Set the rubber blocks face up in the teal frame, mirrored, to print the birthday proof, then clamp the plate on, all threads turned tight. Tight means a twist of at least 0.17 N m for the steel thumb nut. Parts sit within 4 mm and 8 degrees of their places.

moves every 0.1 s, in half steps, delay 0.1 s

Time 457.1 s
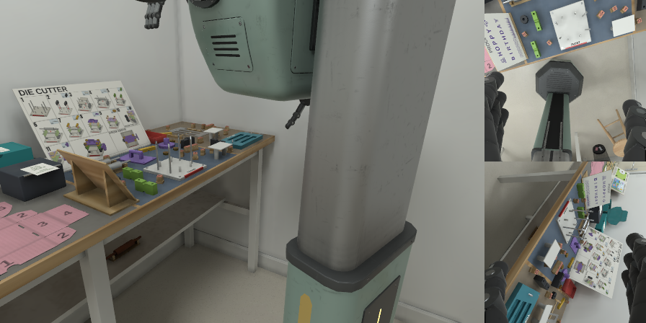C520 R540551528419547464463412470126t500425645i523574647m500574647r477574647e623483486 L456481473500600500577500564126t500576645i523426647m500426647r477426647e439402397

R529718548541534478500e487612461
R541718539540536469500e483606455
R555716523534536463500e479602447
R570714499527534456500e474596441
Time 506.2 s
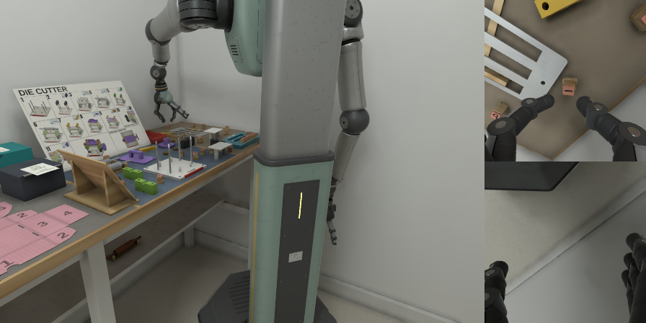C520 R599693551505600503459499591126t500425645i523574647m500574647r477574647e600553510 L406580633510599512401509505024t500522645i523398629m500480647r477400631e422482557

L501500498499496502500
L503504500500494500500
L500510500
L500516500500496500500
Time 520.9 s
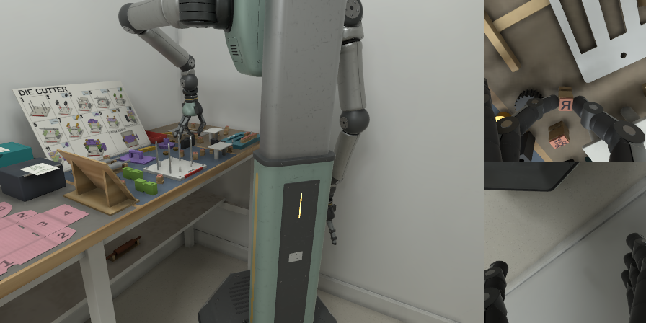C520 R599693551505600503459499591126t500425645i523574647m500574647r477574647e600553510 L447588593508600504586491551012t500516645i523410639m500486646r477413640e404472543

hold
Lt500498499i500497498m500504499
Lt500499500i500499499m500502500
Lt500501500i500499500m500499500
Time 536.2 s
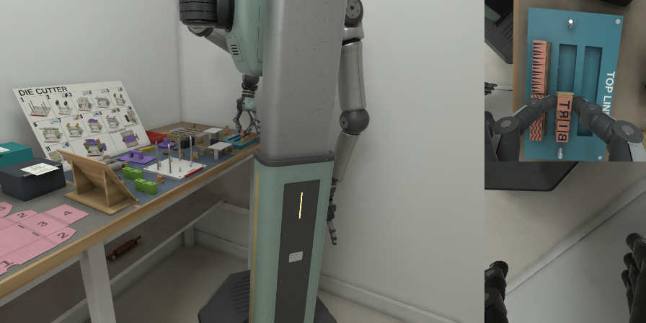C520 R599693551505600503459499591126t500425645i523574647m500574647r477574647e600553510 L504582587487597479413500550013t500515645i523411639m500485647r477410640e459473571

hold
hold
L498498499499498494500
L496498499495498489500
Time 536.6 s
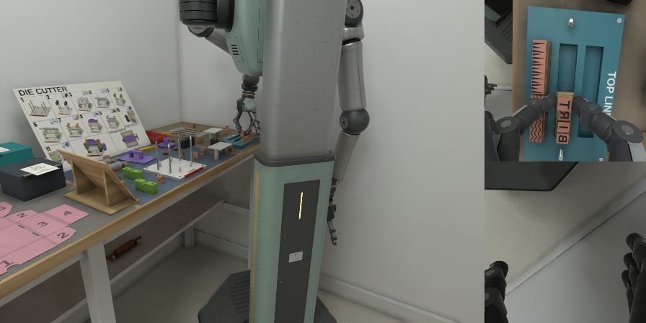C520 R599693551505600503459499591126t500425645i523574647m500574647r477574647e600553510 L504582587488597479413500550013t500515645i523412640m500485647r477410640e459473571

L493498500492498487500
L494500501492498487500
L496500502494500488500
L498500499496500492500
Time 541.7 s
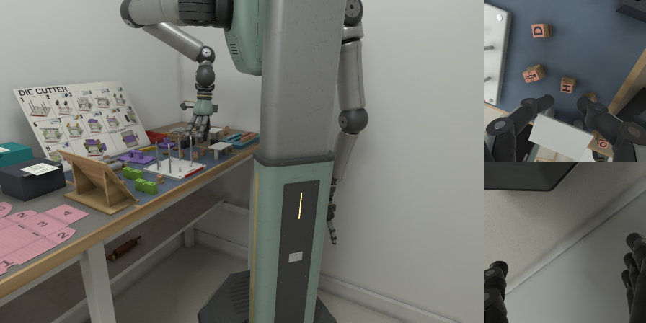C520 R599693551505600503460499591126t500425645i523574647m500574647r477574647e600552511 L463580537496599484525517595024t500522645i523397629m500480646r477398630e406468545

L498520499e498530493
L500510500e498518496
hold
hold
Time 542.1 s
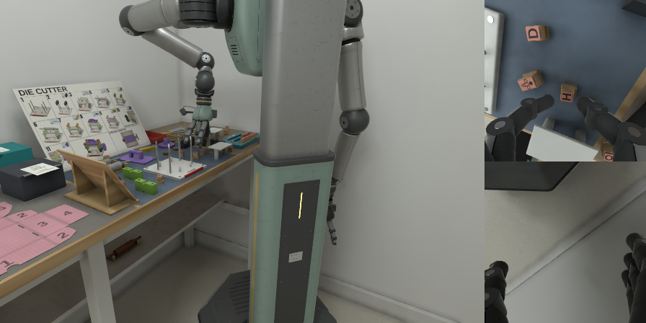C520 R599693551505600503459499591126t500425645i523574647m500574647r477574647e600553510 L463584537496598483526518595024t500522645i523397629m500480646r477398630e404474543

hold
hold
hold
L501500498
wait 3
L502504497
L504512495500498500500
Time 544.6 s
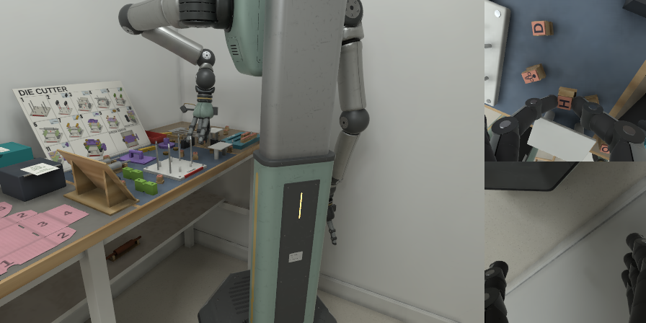C520 R599693551505600503459499591126t500425645i523574647m500574647r477574647e600553510 L464580537496598483522517596013t500516644i523405635m500485646r477406636e404473543

L544488555500456500500i500505503m500507498r500505503
L556496573500444500500e539502538
L564500579500436500500i500502501r500503502e541504539
L566500580500434500500i500503502r500504502
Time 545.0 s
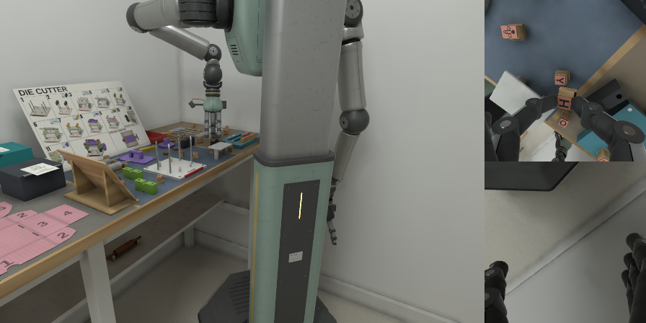C520 R599693551505600503459499591126t500425645i523574647m500574647r477574647e600553511 L473577548501598483493518598013t500515644i523411639m500485647r477410639e409471548

L564500579500434500500
L566498580501434498500
L566498580503434500500
L562500578502436501500
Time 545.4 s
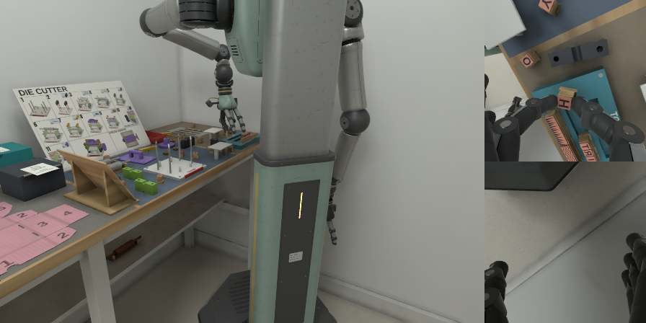C520 R599693551505600503459499591126t500425645i523574647m500574647r477574647e601553510 L489577568510598486442518579013t500516644i523413641m500485647r477414641e418475555

L555500567500444500500
L544504552501456498500
L526514532503472500500
L512522514500486500500
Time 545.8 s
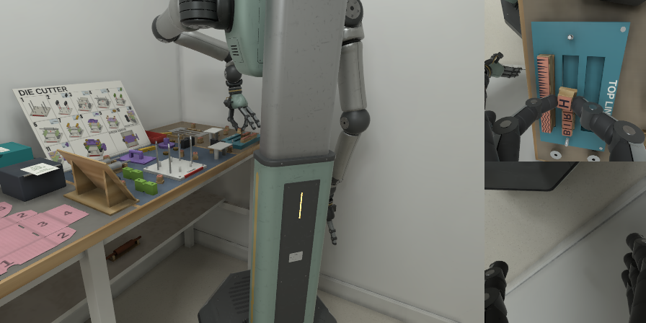C520 R599693551505600503459499591126t500425645i523574647m500574647r477574647e601553510 L501578582515598491416517552013t500515644i523414641m500485647r477414641e427479561

L503520502
L501514498503500500500
L500508497
hold
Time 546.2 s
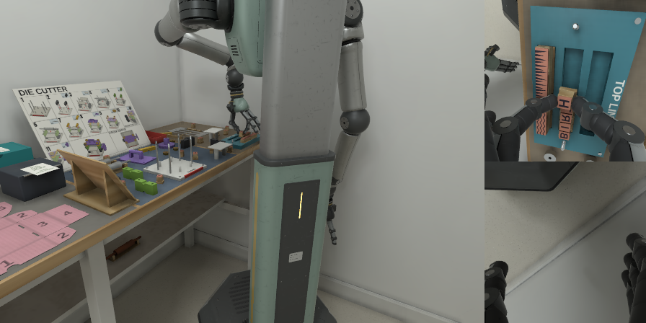C520 R599693551505600503459499591126t500425645i523574647m500574647r477574647e601553510 L502582583515599492414517549013t500515644i523414641m500485647r477414641e430482561

L497498498500500500500
hold
L500498497
L500502497498498499500
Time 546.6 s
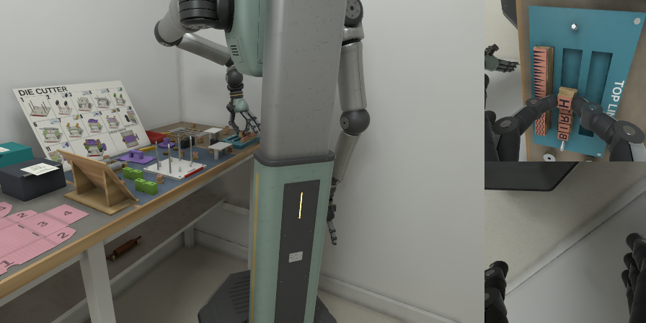C520 R599693551505600503459499591126t500425645i523574647m500574647r477574647e601553510 L501582583515599492414517549013t500516644i523414641m500485647r477414641e429482561

L498504499498496496500
L498506499
L498506499
L500506497
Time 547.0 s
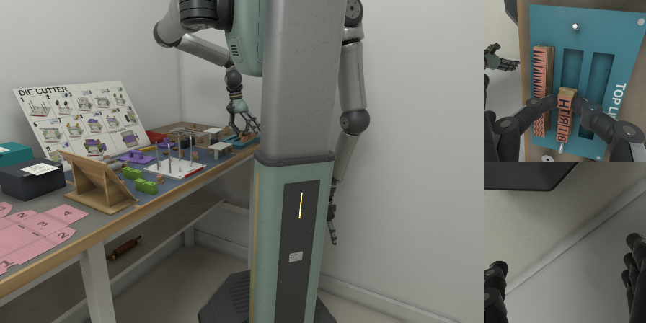C520 R599693551505600503459499591126t500425645i523574647m500574647r477574647e601553510 L501583583517598491414519547013t500516644i523414641m500485647r477414641e428483561

L500506497
L501504498
L502504501
L502504501
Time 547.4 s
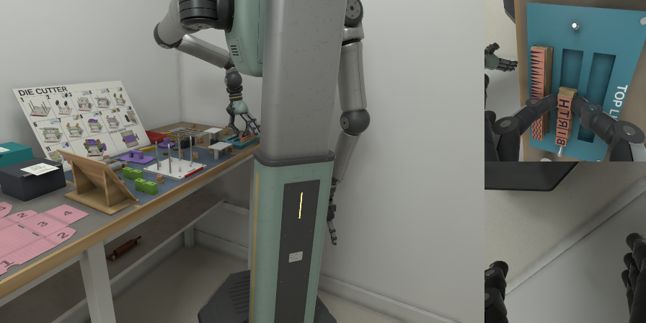C520 R599693551505600503459499591126t500425645i523574647m500574647r477574647e601553510 L501585584517598491414519547013t500516644i523414641m500485647r477414641e429484561

L500504500
hold
L500500497
hold
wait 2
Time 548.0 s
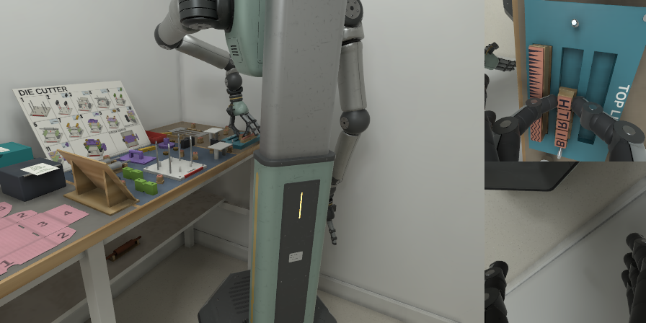C520 R599693551505600503459499591126t500425645i523574647m500574647r477574647e601553510 L501586584517598491414519547013t500516644i523414641m500485647r477414641e429485561

hold
hold
L498498499
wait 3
Lt500498500m500504499
Lt500499500m500501500
L497498498t500501500m500499500
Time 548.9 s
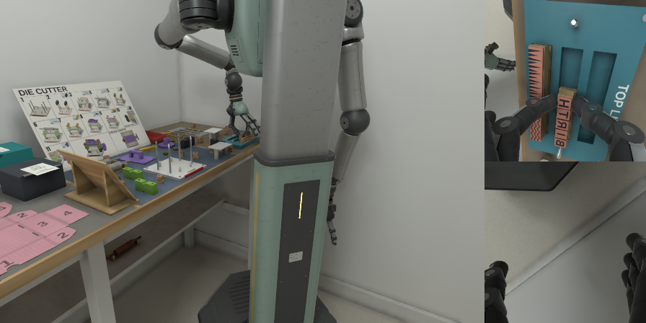C520 R599693551505600503459499591126t500425645i523574647m500574647r477574647e601553510 L501586584517598491414519547013t500516645i523414641m500485647r477414641e429485561

hold
Lt500501500m500499500
Lt500502500m500499500
Lm500498500
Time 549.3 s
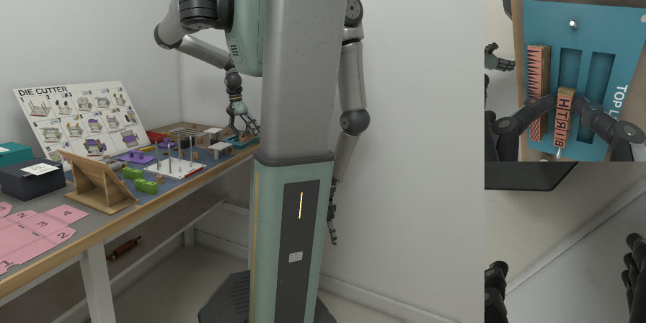C520 R599693551505600503459499591126t500425645i523574647m500574647r477574647e601553510 L501586584517598491414519547016t500517645i523414641m500483647r477414641e429485561

Li500499499r500499499
Lt500502500i500492495r500492495
Li500488492r500488492
L501494498i500487491r500487491
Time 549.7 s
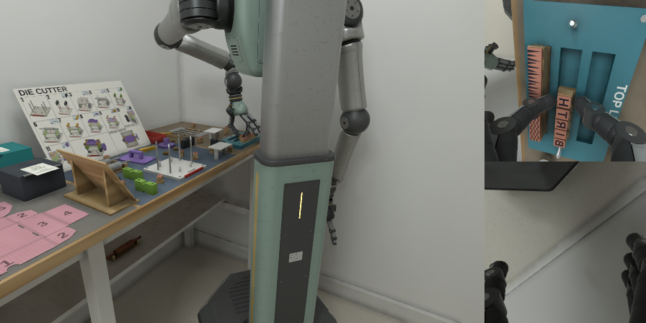C520 R599693551505600503459499591126t500425645i523574647m500574647r477574647e601553510 L501586584517598491414519547019t500519645i523410639m500481647r477410638e429485561

L501484498t500501500i500491493e502484504
L498470496t500502500i500495495m500499500r500494495
L493458492500498500500i500497497
L480460480500496500500i500498498
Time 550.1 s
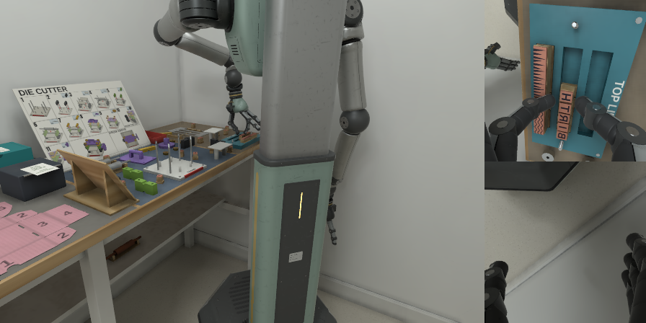C520 R599693551505600503459499591126t500425645i523574647m500574647r477574647e600553510 L501581584517598491414519547021t500520645i523400631m500481647r477399631e429482561

L457476461498492499500i500496496
L433490439500486497500i500496496
L412496421500482497500
L403498409498482499500e400494407
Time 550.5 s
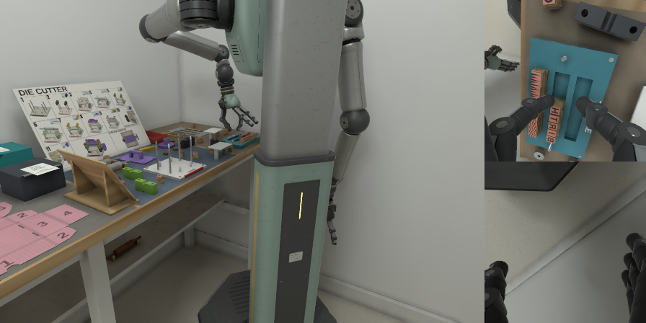C520 R599693551505600503459499591126t500425645i523574647m500574647r477574647e600553510 L490577574518598492410520540023t500521645i523401632m500480647r477398629e417480554

L401500408498480499500e405494393
L403500409500480497500e411492378
L402500407500480497500
L402498407498480499500
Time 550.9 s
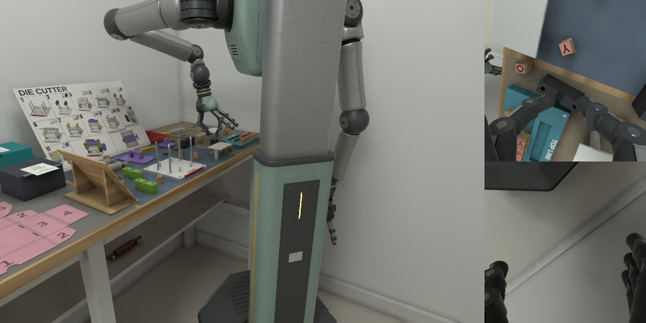C520 R599693551505600503459499591126t500425645i523574647m500574647r477574647e600553510 L469577555521598495406522526023t500521645i523401632m500480647r477398629e396478531

L402498407498480499500
L411500415498482499500
L421502425498484499500
L444512447498488499500
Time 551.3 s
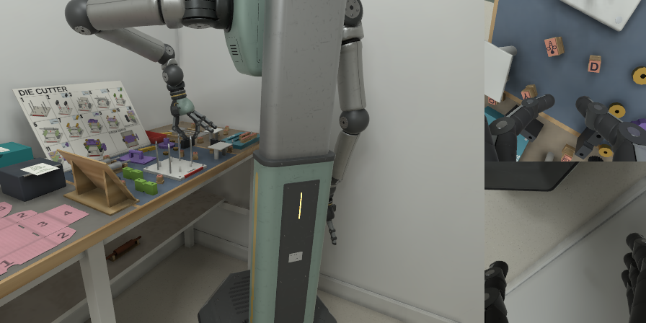C520 R599692551505600503459499591126t500425645i523574647m500574647r477574647e600553510 L448577536524597498404524512023t500521645i523401632m500480647r477398629e383476496

L470528470
L488532489
L498526496499498502500
L501514498
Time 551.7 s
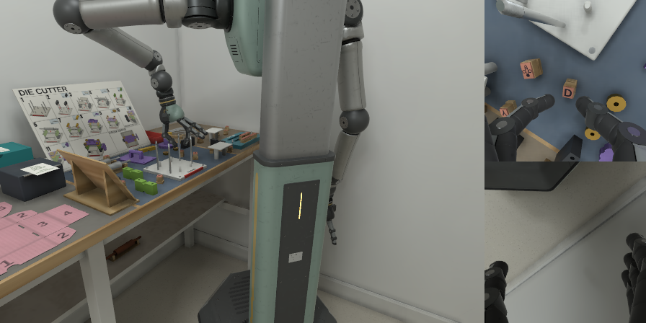C520 R599693551505600503460499591126t500425645i523574647m500574647r477574647e600553511 L442582531524597498403524508023t500521645i523401632m500480647r477398629e383476482

hold
hold
hold
hold
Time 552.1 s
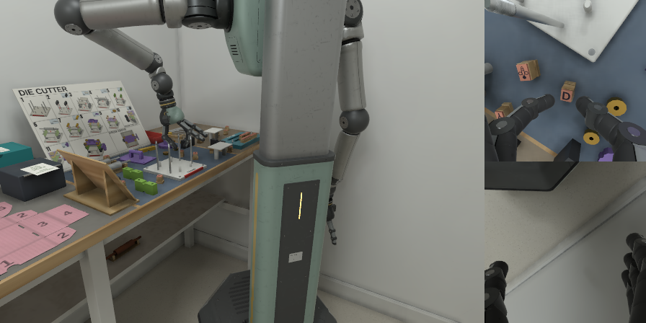C520 R599693551505600503459499591126t500425645i523574647m500574647r477574647e600553511 L442584530524597498403524507023t500521645i523401632m500480647r477398629e383477483

hold
hold
L504500501
hold
L503498500
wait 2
L503506500501502498500
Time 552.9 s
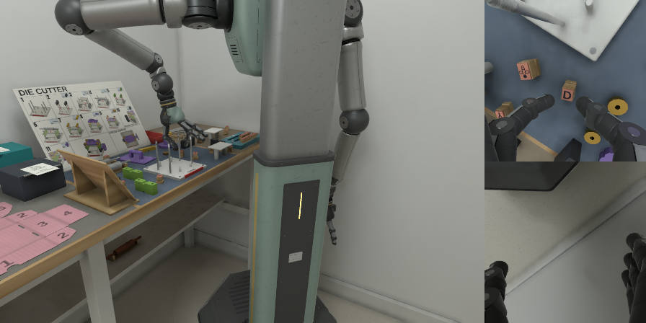C520 R599693551505600503459499591126t500425645i523574647m500574647r477574647e600553511 L442584531524597498403524507023t500521645i523401632m500480647r477398629e383477484

L504512498501504498500
L504516498500504500500e501502518
L504518498499504502500
L503516500
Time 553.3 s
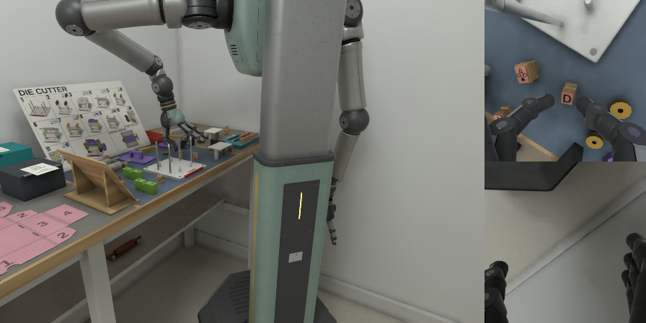C520 R599693551505600503459499591126t500425645i523574647m500574647r477574647e600553510 L443586530524597497404525509023t500521645i523401632m500480647r477398629e383478485

L502512497t500498500i500496497m500503500
L501506498t500495500m500506500
hold
Lt500495500m500506499
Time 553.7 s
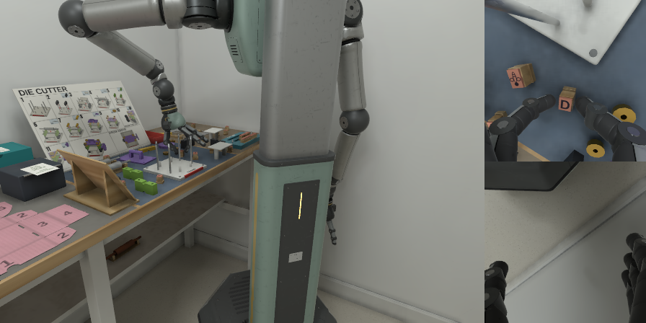C520 R599693551505600503459499591126t500425645i523574647m500574647r477574647e600553510 L443589531524597497403524510020t500520645i523399631m500482647r477398629e383478487

Lt500495500m500507499
Lt500499500m500503499
Lt500496498i500503503m500508497r500503503
L503492500i500506505r500505504
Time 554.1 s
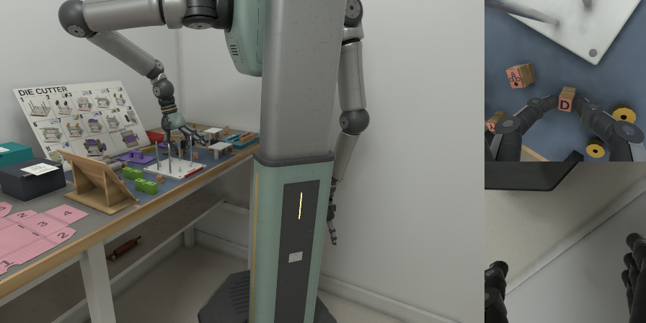C520 R599693551505600503459499591126t500425645i523574647m500574647r477574647e600553510 L443589531524597497403524510013t500517646i523397629m500486647r477398629e383478487

L503482500t500494498m500509497r500506505
L503472500502494501500i500506505m500508497r500506505
L506468502500486500500i500506505r500506505
L515476506500466500500i500506504r500507505
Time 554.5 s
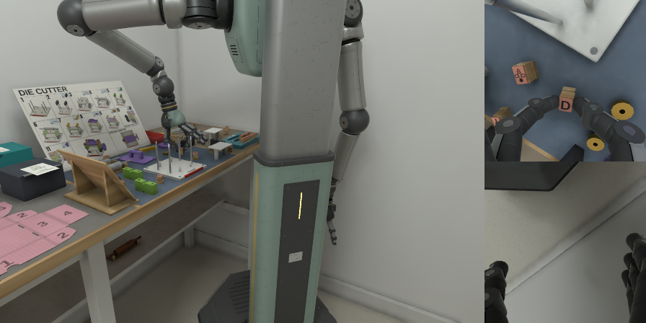C520 R599693551505600503459499591126t500425645i523574647m500574647r477574647e600553510 L443586531524597498403524509012t500517645i523403634m500487647r477403634e383477486

L526488512500444500500i500502502
L531498512500432500500
L531502512503432500500i500502501m500507498r500503502
L523510509503450500500i500502501r500503502
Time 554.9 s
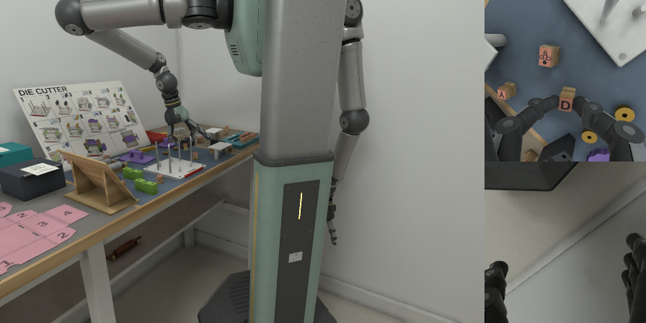C520 R599693551505600503459499591126t500425645i523574647m500574647r477574647e600553510 L447583533523597506407524473012t500517645i523407637m500487647r477410639e383478484

L512520504500474500500
L504520501500490500500i500503501m500508497
L503516500
L502512497i500504502
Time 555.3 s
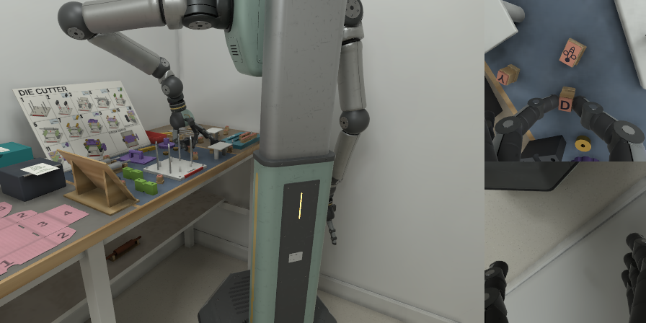C520 R599693551505600503459499591126t500425645i523574647m500574647r477574647e600553510 L450587535521597512416524451012t500516645i523410639m500487647r477413641e383480486

L501508498
L501504498500500500500
L501502498
L501502498
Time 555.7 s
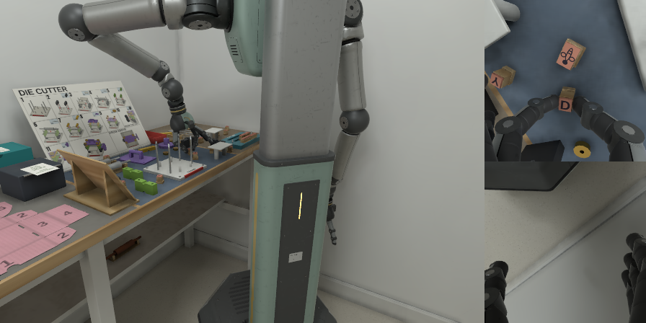C520 R599693551505600503459499591126t500425645i523574647m500574647r477574647e600553510 L450589535521597512416524451012t500516645i523413640m500487647r477413641e383481486

hold
hold
hold
Lt500497499m500504499
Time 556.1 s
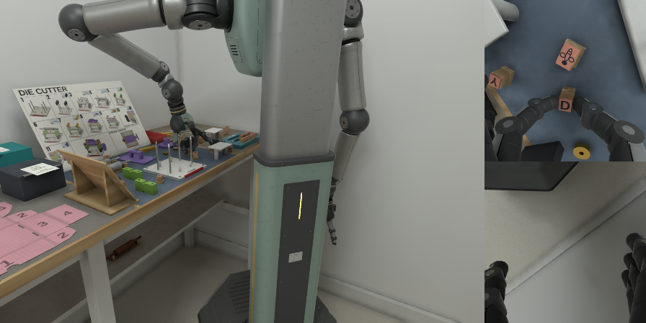C520 R599693551505600503459499591126t500425645i523574647m500574647r477574647e600553510 L450589535521597512416524451012t500516645i523414640m500487647r477413641e383481486

Lt500499500m500501500
L501498498t500501500m500499500
hold
Lt500502500m500499500
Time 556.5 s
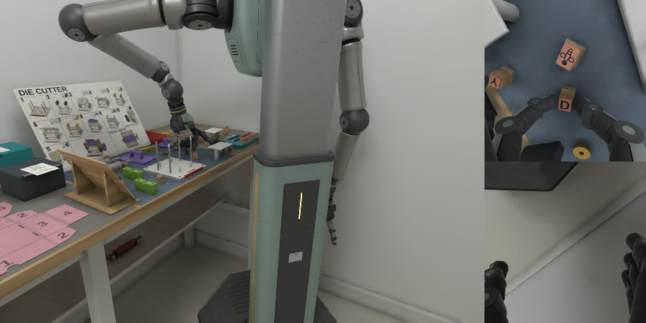C520 R599693551505600503459499591126t500425645i523574647m500574647r477574647e600553510 L450589535521597512416524451013t500517645i523414640m500486648r477413641e383481486

hold
Lt500505500i500499499m500495500r500499499
Li500492495m500495499r500492495
Lt500503499i500488492r500489492
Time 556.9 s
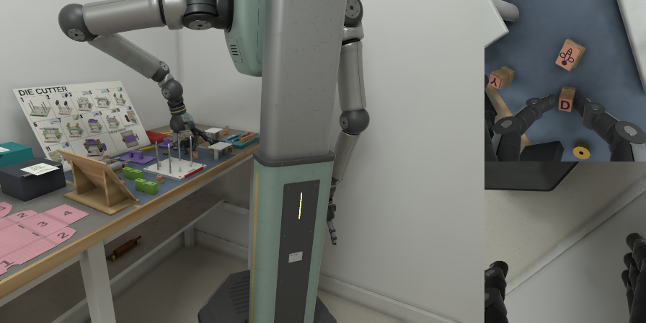C520 R599693551505600503459499591126t500425645i523574647m500574647r477574647e600553510 L450589535521597512416524451017t500519645i523414640m500484647r477413641e383481486

Li500488492r500488491
Li500492494r500494495
Li500494496r500497497
L501494498i500496497
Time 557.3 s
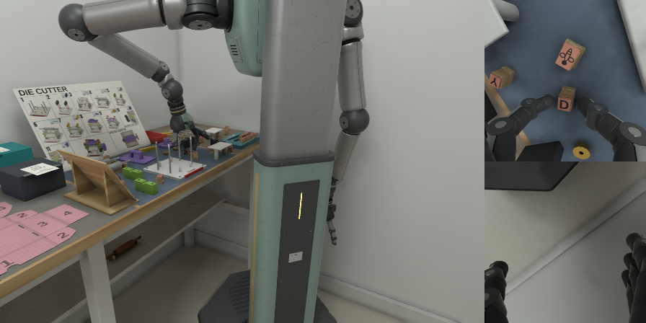C520 R599693551505600503459499591126t500425645i523574647m500574647r477574647e600553510 L450589535521597512416524451024t500522645i523402632m500480646r477404635e383481486

L501484498r500496497e499488502
L501470498500502500500r500496497
L500454500500504500500
L501456498499518502500r500496497
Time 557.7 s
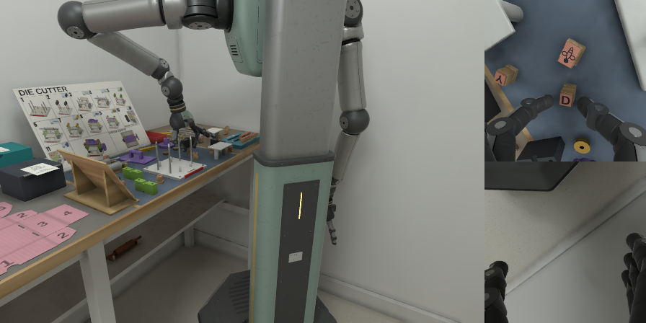C520 R599693551505600503459499591126t500425645i523574647m500574647r477574647e600553510 L450586535521597512416524452024t500522645i523397629m500480646r477403634e383479485

L503474500500538503500r500496496
L502490501498560503500
L500498503498578503500r500496496
L502500504499590504500r500496496
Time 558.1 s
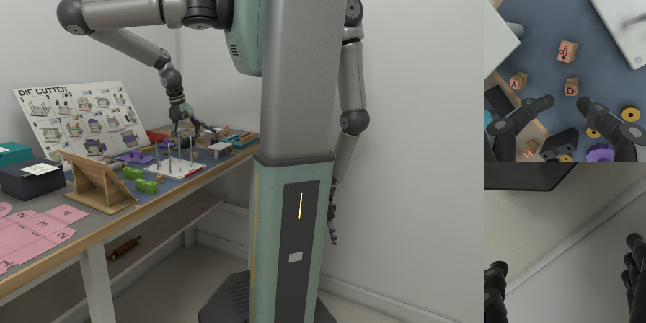C520 R599693551505600503459499591126t500425645i523574647m500574647r477574647e601553510 L450580534522597506406523476024t500522645i523397629m500480646r477401632e383477488

L503500502501594506500r500496496e509496573
L504498501501594506500
L503498500500592503500
L504500501500586503500
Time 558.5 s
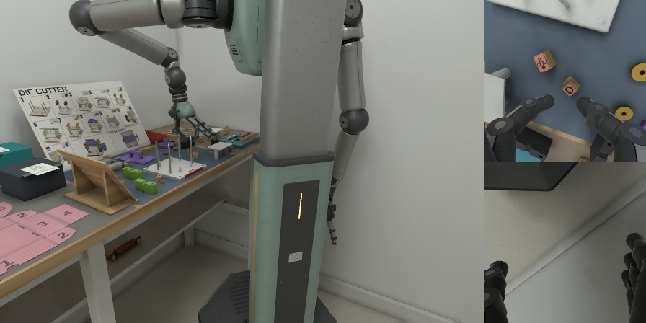C520 R599693551505600503459499591126t500425645i523574647m500574647r477574647e600553511 L450580535518598492411520541024t500522645i523397629m500480646r477401633e384477502

L504500501503574502500e514494555
L503506500503554502500r500496496
L501512498502530501500
L501516498500512500500
